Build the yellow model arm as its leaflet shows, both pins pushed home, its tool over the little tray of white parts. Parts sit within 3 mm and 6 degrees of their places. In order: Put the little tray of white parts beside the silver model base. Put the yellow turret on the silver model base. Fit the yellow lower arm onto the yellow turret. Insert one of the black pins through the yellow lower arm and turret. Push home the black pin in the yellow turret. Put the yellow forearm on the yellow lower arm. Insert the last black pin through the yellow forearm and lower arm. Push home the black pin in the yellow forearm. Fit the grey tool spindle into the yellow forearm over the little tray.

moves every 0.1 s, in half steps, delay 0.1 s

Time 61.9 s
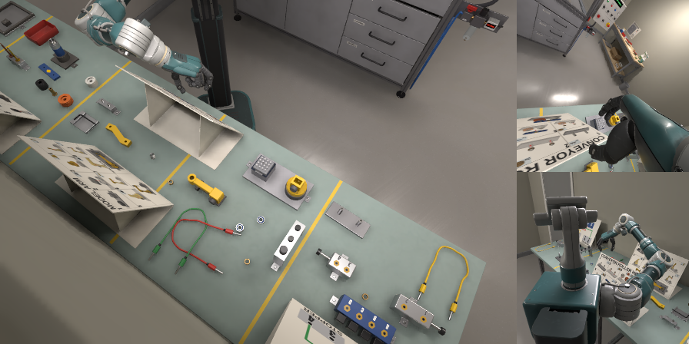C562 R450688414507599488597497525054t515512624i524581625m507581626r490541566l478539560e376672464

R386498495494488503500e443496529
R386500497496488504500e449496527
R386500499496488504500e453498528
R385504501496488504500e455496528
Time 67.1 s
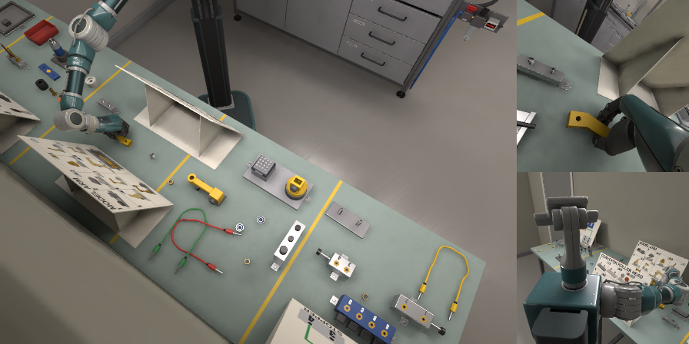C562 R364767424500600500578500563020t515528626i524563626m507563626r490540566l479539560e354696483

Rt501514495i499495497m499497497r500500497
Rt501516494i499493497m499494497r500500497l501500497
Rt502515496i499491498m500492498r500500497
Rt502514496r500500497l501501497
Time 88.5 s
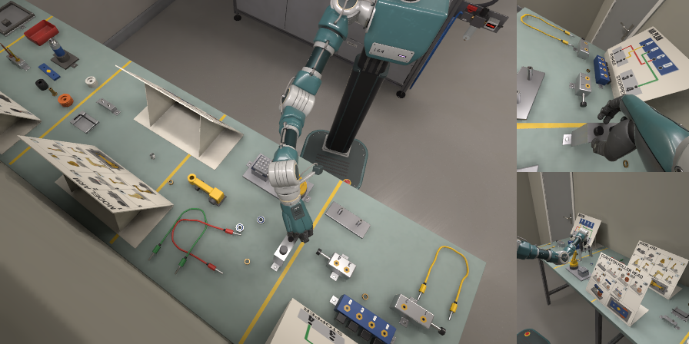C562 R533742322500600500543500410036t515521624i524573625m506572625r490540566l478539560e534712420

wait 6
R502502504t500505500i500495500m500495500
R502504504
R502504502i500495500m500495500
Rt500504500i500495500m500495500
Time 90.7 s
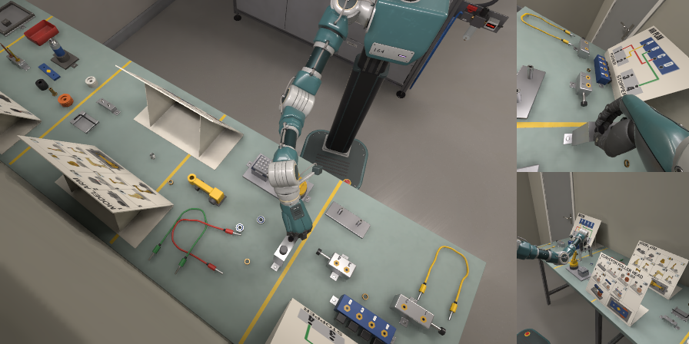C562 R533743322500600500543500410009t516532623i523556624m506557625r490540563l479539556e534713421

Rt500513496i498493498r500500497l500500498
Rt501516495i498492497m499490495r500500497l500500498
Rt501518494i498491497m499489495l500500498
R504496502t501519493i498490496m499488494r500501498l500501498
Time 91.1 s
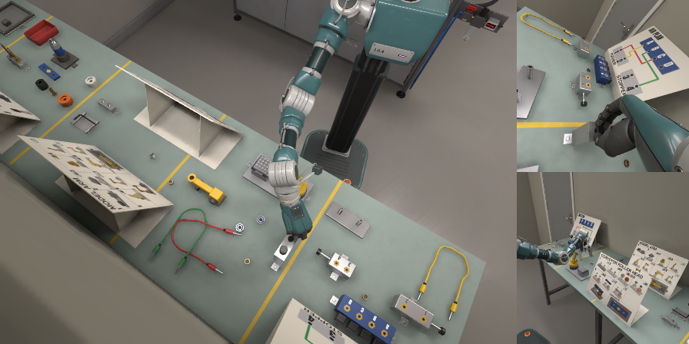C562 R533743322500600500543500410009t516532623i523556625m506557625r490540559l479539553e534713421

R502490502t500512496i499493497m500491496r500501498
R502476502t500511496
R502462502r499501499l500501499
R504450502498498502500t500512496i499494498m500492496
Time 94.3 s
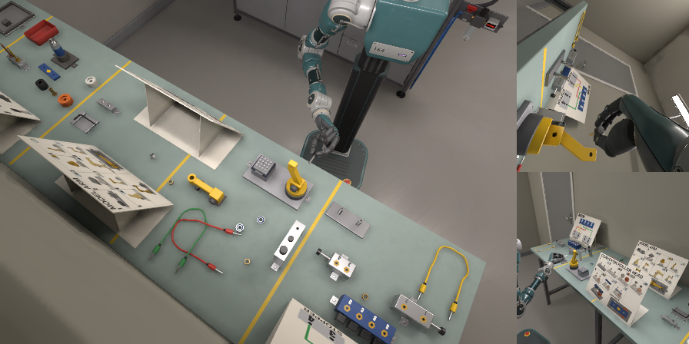C562 R551736384443505418577469444009t515532624i524555625m506557626r490543556l478542551e557744518

R498584498499498510500t502517494i498492496m500490495
R493562491499500508500t502520493i498491496m500489494
R489540485t501515496i499493498m499491496
R490520483500500502500
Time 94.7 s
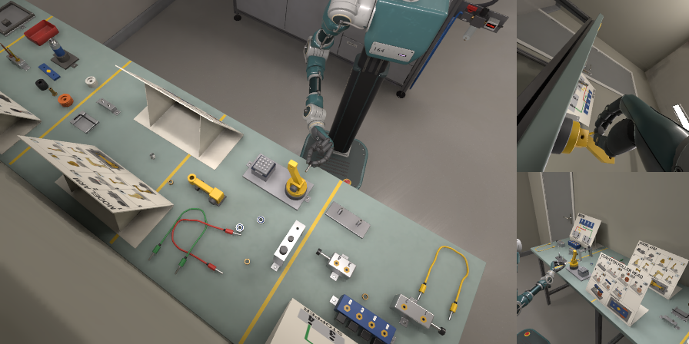C562 R550752384443501418579473445009t515531624i523555625m507556626r490543556l478542551e564745518

R491506485t501515495i498493497
R495500489
R498498496
hold
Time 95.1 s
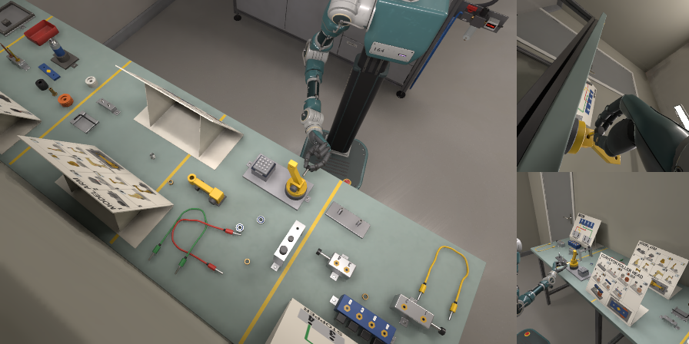C562 R548753381443500418579474445009t515532624i523555625m505556626r490543556l478542551e563746515

hold
R500500500
R498498498
R496498496502500498500
R497498494502500496500
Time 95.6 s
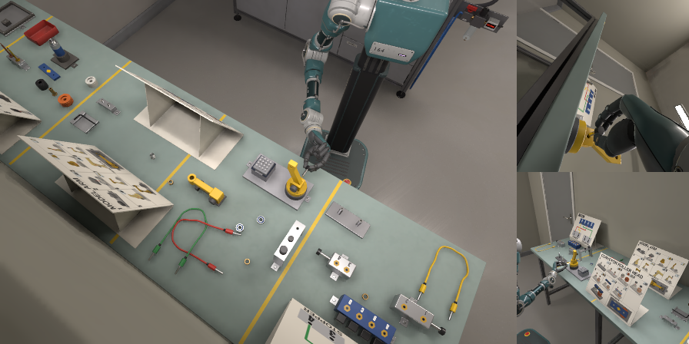C562 R547753381443501418579474445009t515532624i523555625m505556626r490543556l478542551e563746515

R497498494502500496500
R497496494502500498500
R497496494
R497498494
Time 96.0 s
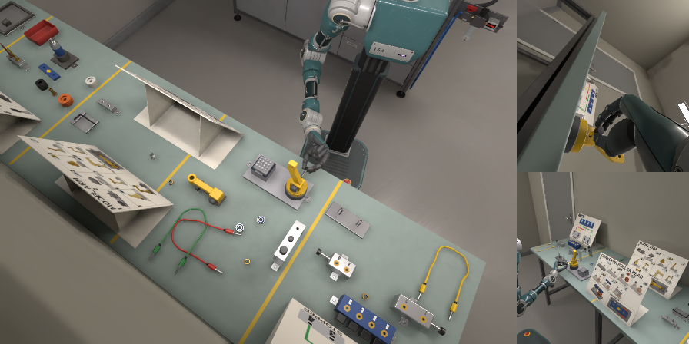C562 R546753380443503418579473445009t515532624i523555625m505556626r490543556l478542551e560746514

R497500492
R495500491
R495500491
R495500491
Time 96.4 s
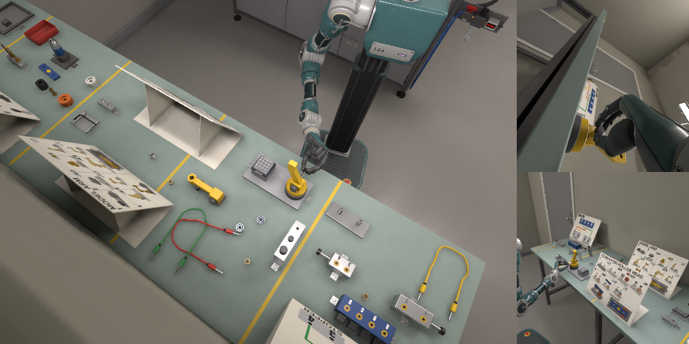C562 R545753378443503418579473445009t515532624i523555625m505556626r490543556l478542551e559746512

R497498492
R493500487t500517494i498492496m500491495
R491500485t501519493i498491496m500489494
R490502483t501522492i498490496
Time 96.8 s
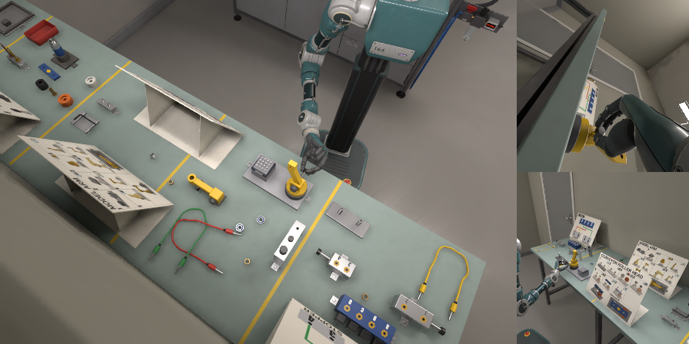C562 R545753377444503418579473445008t515532623i523554624m505556625r490543556l478542551e558747511

R500502496i499491497
R498502498
hold
hold
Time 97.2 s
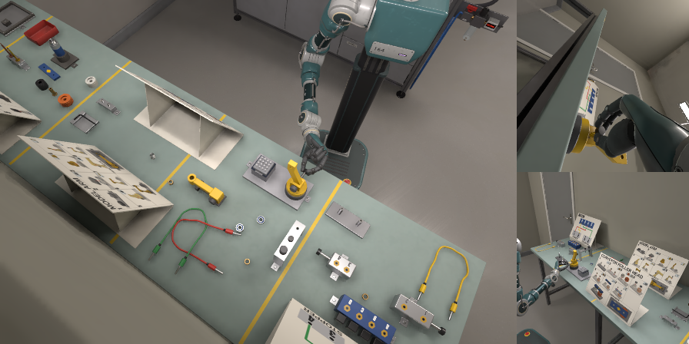C562 R545753377443503418579473445008t515532623i523553624m505556625r490543556l478542551e558747511

hold
hold
R498500498
R500500502
R503500506
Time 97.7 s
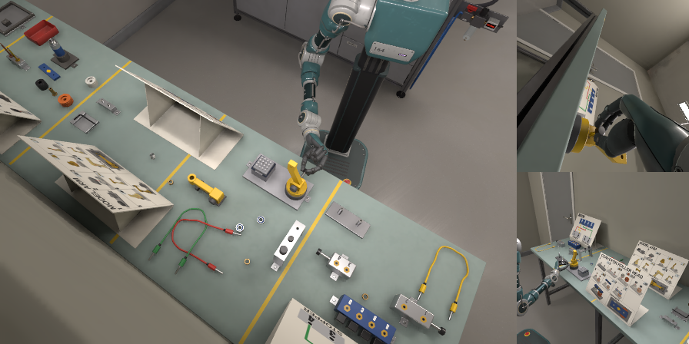C562 R545753377443503418579473445008t515532623i524553624m506556625r490543556l478542551e558747511

R507500511
R511500511t501515495i498494497m500492496
R509500509t501514496
hold
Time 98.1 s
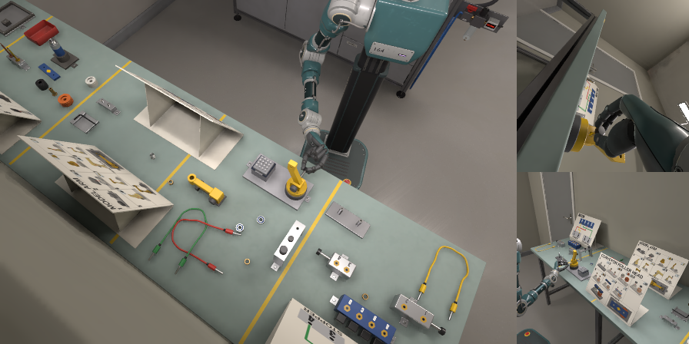C562 R546753379443503418579473445008t515532623i523554624m506556625r490543556l478542551e559746513

hold
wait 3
R502500498
hold
hold
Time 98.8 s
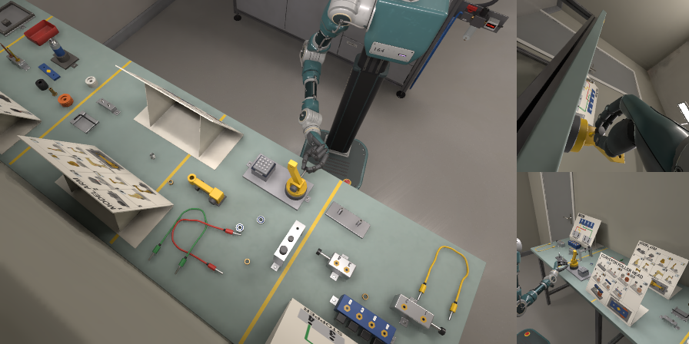C562 R546753379443503418579473445009t515531624i523554624m506556625r490543556l478542551e560746513

hold
R502500500498500500500
R502498498494502503500
R501498494494504503500
R499498492t502516495i499494498m500492497
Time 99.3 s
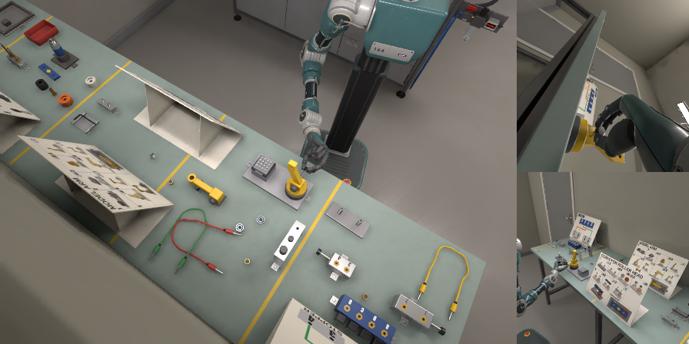C562 R546753379443502418579472445009t515531624i523554624m506556625r490543556l478542551e561747513

R495498489
R493498491
R495498491
R497500492500500502500
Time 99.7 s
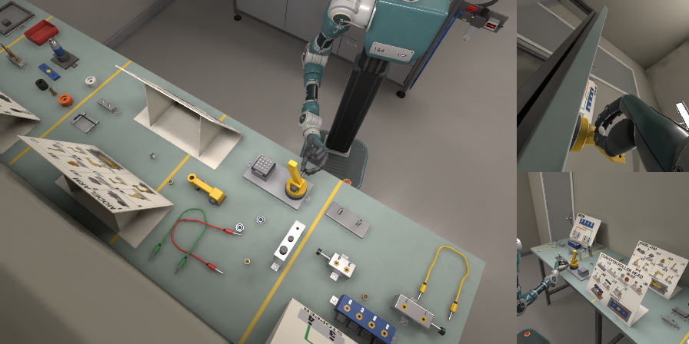C562 R545752377442500419578472444009t515532624i524554625m506557626r490543556l478542551e562747511

R495500489i498492497m500490496
R491502487t502518494i498491496m500489495
R489502485t502521493i497490496
R493500489t501515495i498493497m499492496
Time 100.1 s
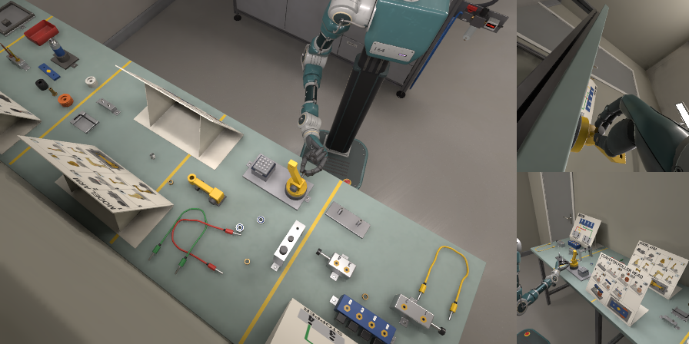C562 R544752376442499419578473444009t515532624i524554624m507557626r490543556l478542551e561748509

R495500491
R495500491
R495500489
R495500491
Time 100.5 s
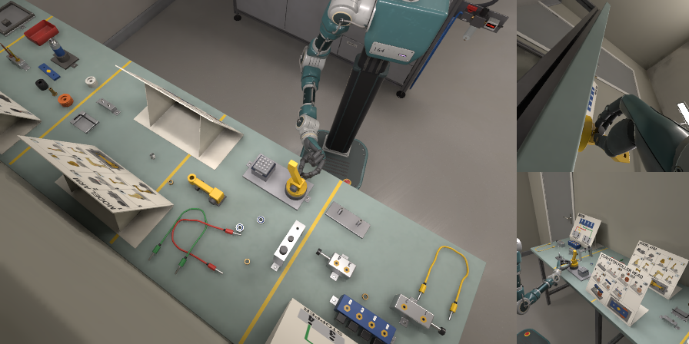C562 R542752373442499419578473444009t515532624i523554624m506556626r490543556l478542551e559748507

R497500492
R497498492
R497498492
hold
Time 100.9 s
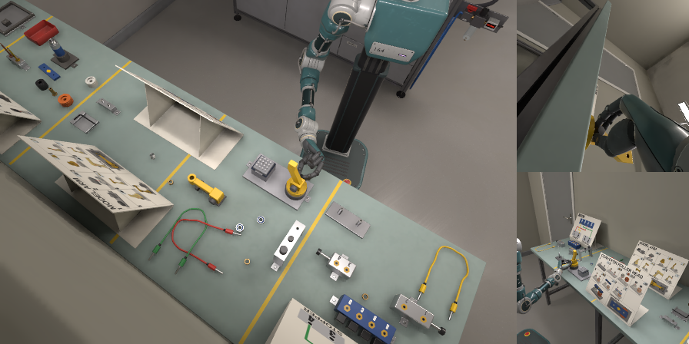C562 R541752371442499419578473444009t515532624i523554624m506556625r490543556l478542551e558749505

hold
Rt501517494m500491496
Rt501515495m500492496
Rt501512496i499495498m500494497
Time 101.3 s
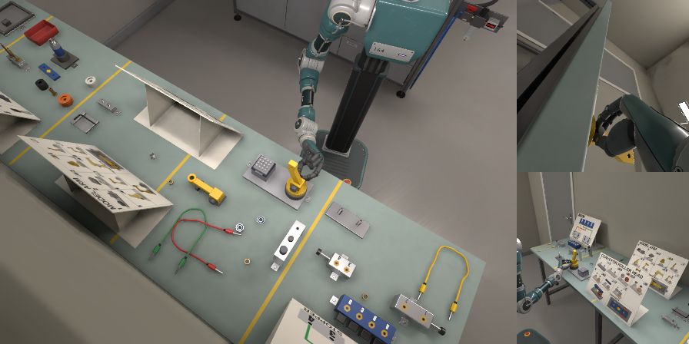C562 R540752371442499419578473444009t515531624i523554624m506556625r490543556l478542551e558749504

Rt500504499i500498499m500498499
Rt500499500i500501500m499500500
Rt500499500i500501500m500501500
Rt500499500i500502500m500502500
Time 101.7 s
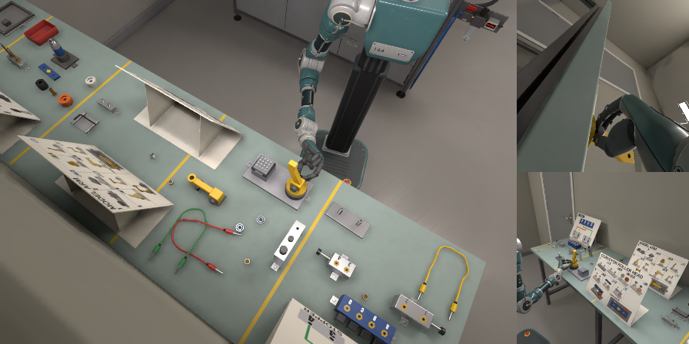C562 R540752371442499419578473444011t515530624i524555624m506557625r490543556l478542551e558749504

Rt500498500i500503500m500503500
Rt500495500i500508500m500508500r500499501l500499501
Rt500492500i500512501m500513500r500500503l500500503
Rt500495500m500513500r500498505l500499504
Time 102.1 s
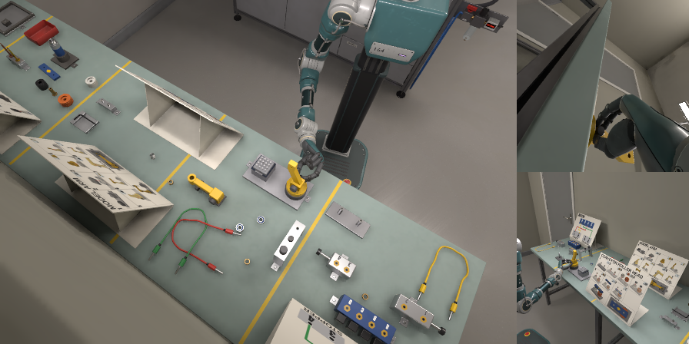C562 R540752371442499419578473444018t515527624i524559624m506561625r490543556l478542551e558749504

Rt500500501m500510500r500499503l501497504
R504500502t500502500m500505500r500497504l501498504
R509500509t500502500m500498500r500498504l501499504
R519498516m500495500
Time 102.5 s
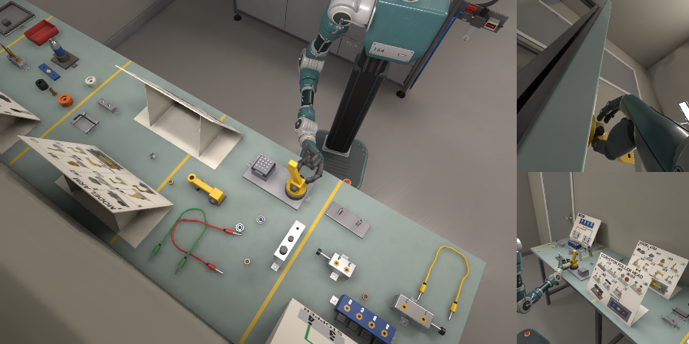C562 R540752371442499419578473444033t515524625i524569625m506575625r490541561l478539556e558749504

R523494514r500500502
R525494507r500501502
R522494496
R521494490
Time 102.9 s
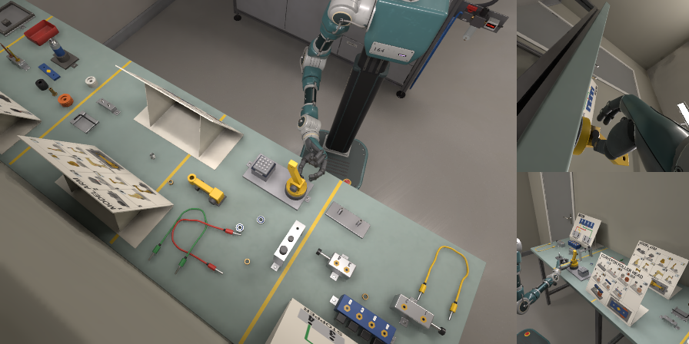C562 R544752373442499419578473444030t515524624i524569625m506570625r490540565l479539559e561749507

R511494489
R501496490
R495498491
R495500493
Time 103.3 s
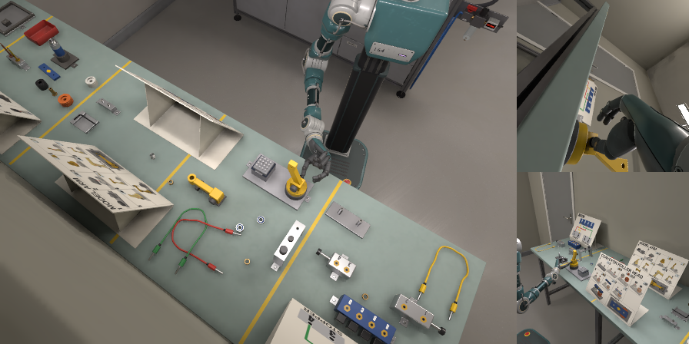C562 R546751371442499419578473444030t515524624i524569625m506570625r490540566l479539559e562749505

R497500494
hold
hold
R502500502t500493500i500507500m500506500
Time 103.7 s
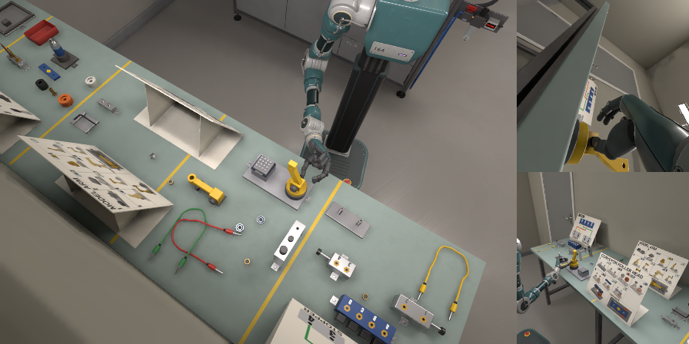C562 R546751371442500419578473444029t515525624i524569625m506570625r490540566l479539559e561749504

R507498509t500490500i500508500m500507500
R512486519500500498500t500490500
R518470526503504494500t500497500
R515446528503508490500
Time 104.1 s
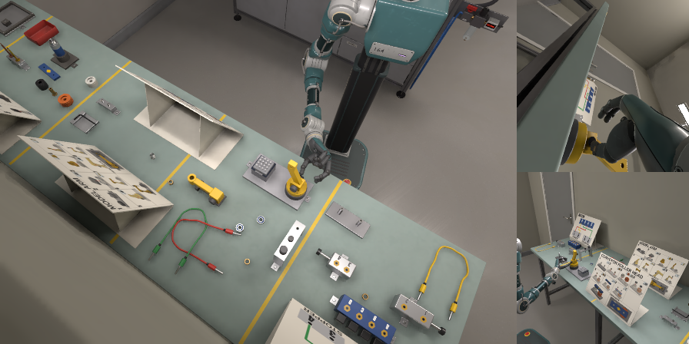C562 R547750372442500419578472444045t515516624i524576625m506576625r490540566l479539559e562749506

R510428523505512486500t500502500
R497406512506514484500
R484394500508518481500
R471386493508520479500
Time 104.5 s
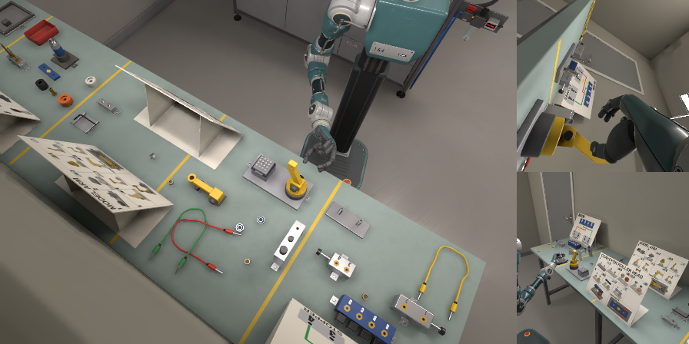C562 R548737377436508424571468437045t515517624i524577625m506577625r490540566l479539559e564748510

R463390490508520477500
R453398489508522477500e454512411
R443408488509524475500
R433422487511524475500
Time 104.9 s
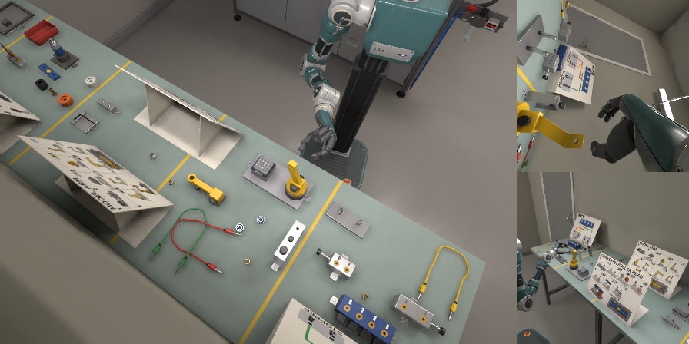C562 R540715375429523434556462426045t515517624i524577625m506577625r490540566l479539559e557751496

R425436487511524473500
R415452486511526473500
R407466483511526473500
R401480482511526471500
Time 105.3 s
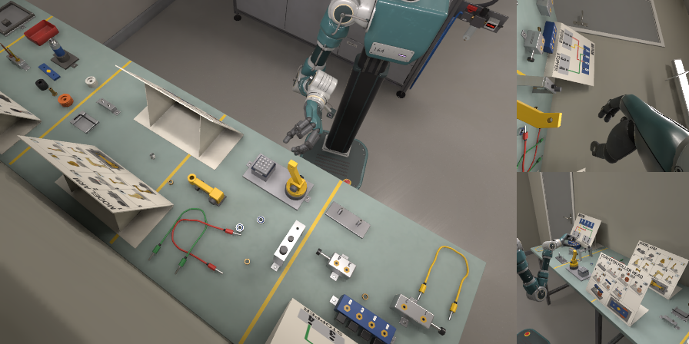C562 R524703373425541449535459416045t515517624i524577625m506577625r490540566l479539559e550750473

R397486482511526471500
R395492482511526471500
R395494482511526473500
R397500482511526473500
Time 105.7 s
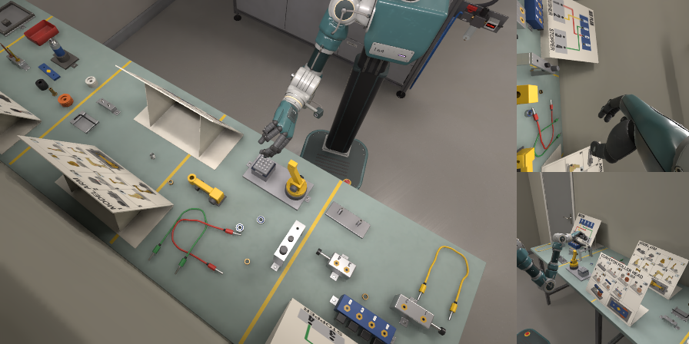C562 R503701369427560466510461408045t515517624i524577625m506577625r490540566l479539559e543743456

R399504482511526473500
R403516482511526473500e473456443
R407530483511526473500
R417548484511526473500
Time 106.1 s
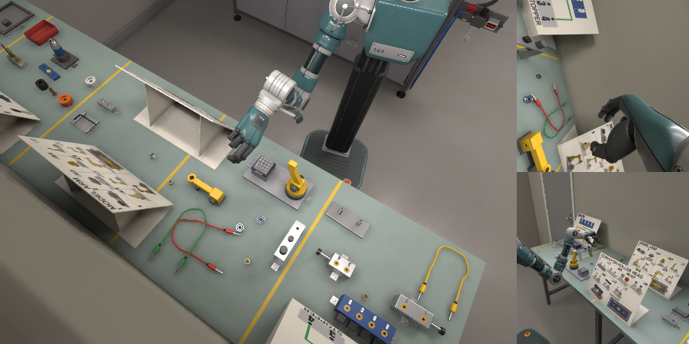C562 R482703366437576484486469406045t515517624i524577625m506577625r490540566l479539559e536734443

R425564487511526475500
R435580490511524475500
R445592491510522477500
R455600492508522477500
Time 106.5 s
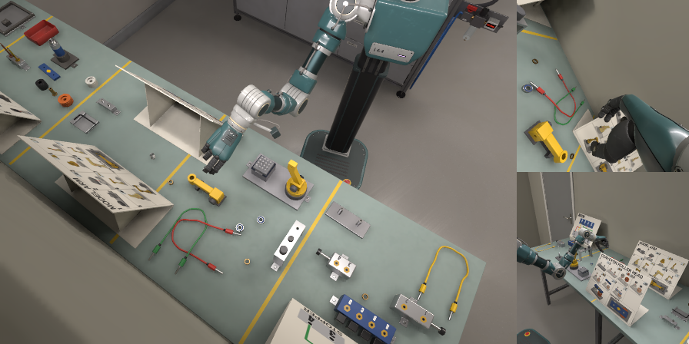C562 R467716363452588501465481408045t515517624i524577625m506577625r490540566l479539559e533728437

R465602492508522479500
R473592493508520481500
R482578496508516485500
R490558499505510490500
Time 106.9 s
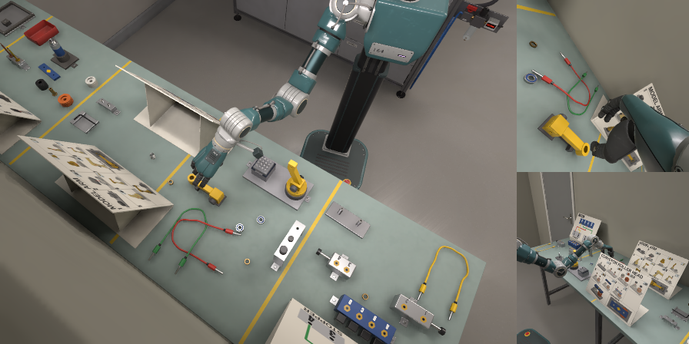C562 R459736362468594513449494414045t515517624i524577625m506577625r490540566l479539559e532726434

R494536499503506494500
R498516502500504498500
R502504502
hold
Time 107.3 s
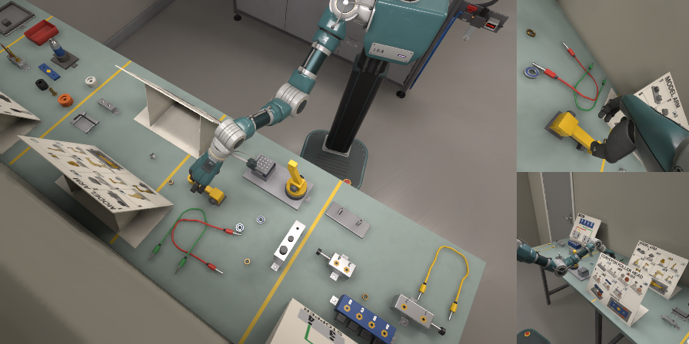C562 R457745362474595517444500417045t515517624i524577625m506577625r490540566l479539559e531725433

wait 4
R502496502
hold
hold
R504512502
R506528503500500498500
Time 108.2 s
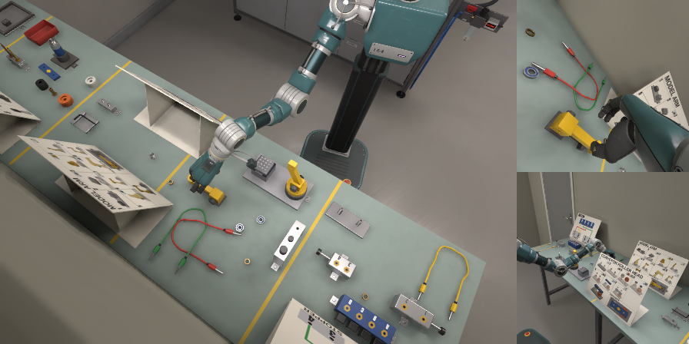C562 R457745362474595517444499417045t515517624i524577625m506577625r490540566l479539559e532725434

R508550505
R508558505500502500500
R508558505
R506546503
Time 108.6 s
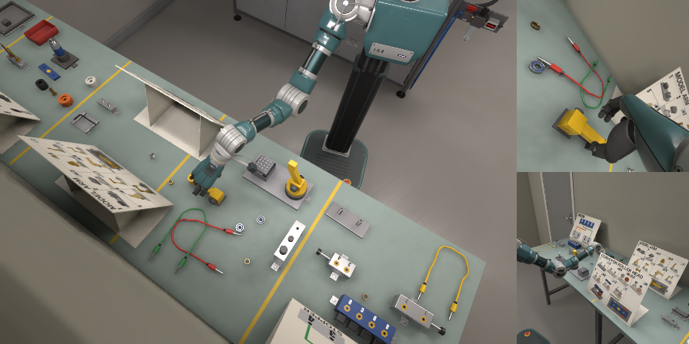C562 R458754362475595517444500417045t515517624i524577625m506577625r490540566l479539559e533728436

R504530502
R504516502498500500500
hold
hold
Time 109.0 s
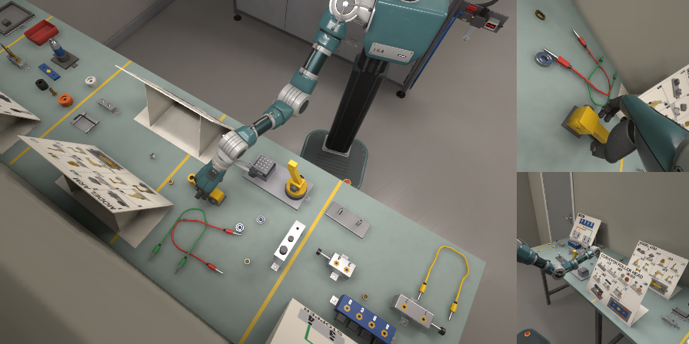C562 R458761363475595517443500418045t515517624i524577625m506577625r490540566l479539559e534729437

hold
R502502500t500505500i500494500m500495500
R502504500t500511500i500489500m500489500
Rt500511500i500488500m500488500
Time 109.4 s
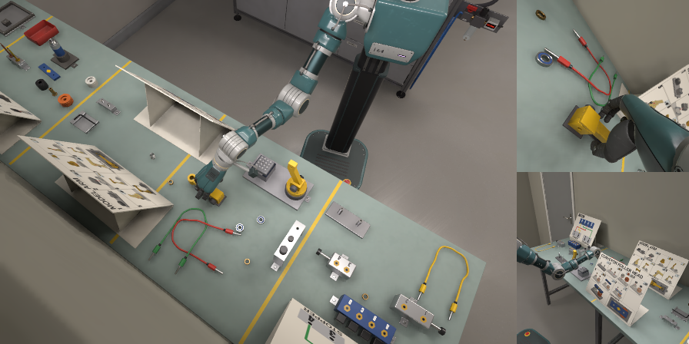C562 R458762362475595517443499418039t515519624i524573625m506574625r490540566l479539559e534730437

R504500502t500511500i500487500m500488500
Rt500510500i500494500
R504498502t500501500i500499500m500499500
Rt501505498i499497498m500498498r500500499
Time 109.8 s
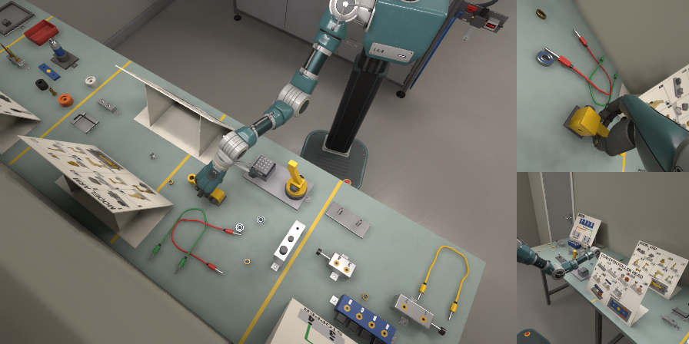C562 R458762363475595517443499418019t515529625i524562626m506563626r490540566l479539559e534730437

Rt502511496i499493498m500495497r500500497l500500498
Rt502516495i499492497m500492497l501500497
Rm500493497r500500497
Rt502516495i498491497m499492497r500500497l501501497
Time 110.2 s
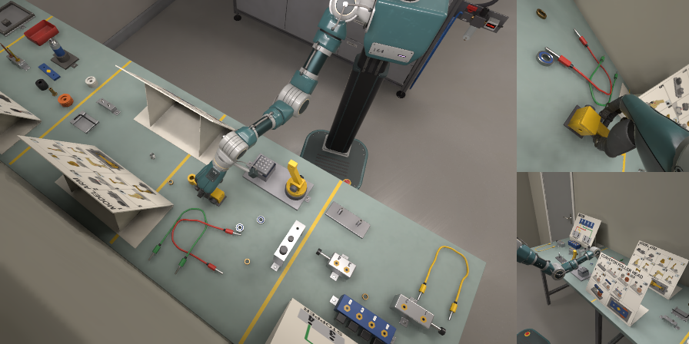C562 R458762363475595517443499418017t515530624i524561625m506562625r490540563l479539557e534730437

Rr500500497
Rr500500497l500500498
Rr500501497l500500498
hold
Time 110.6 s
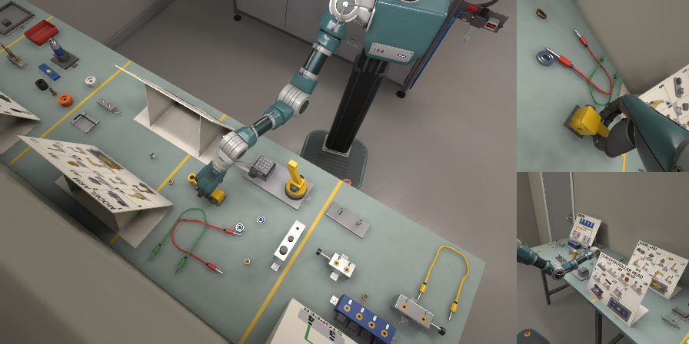C562 R458762363475595517443499418017t515530624i523562625m506562625r490540560l479540554e534730438

R502494502r500501498l500501498
R502490502
R502478500
R504464500t501516495r499501499l500501499
R504446496
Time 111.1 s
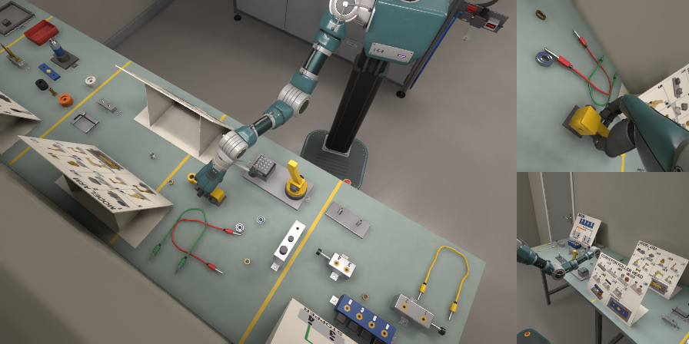C562 R458761363475595517443500418017t515530624i523562625m506562625r490541557l479541552e534730437

R507434491
R510428477r500501499
R515430465
R518436456
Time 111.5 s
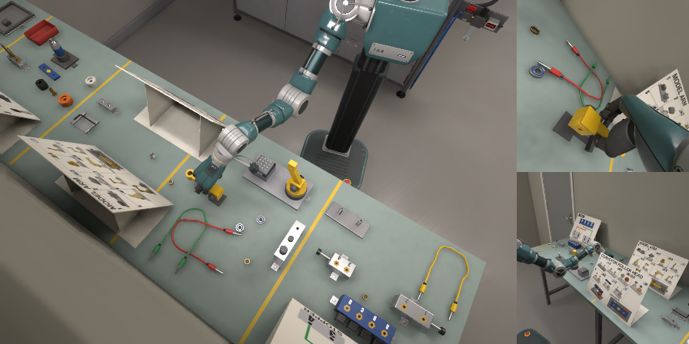C562 R459749360475595516443499418017t515530624i523562625m506562625r490542556l478542551e533726434

R521448454
R518462460
R515474471e488472483
R508484485500500500500e484480494
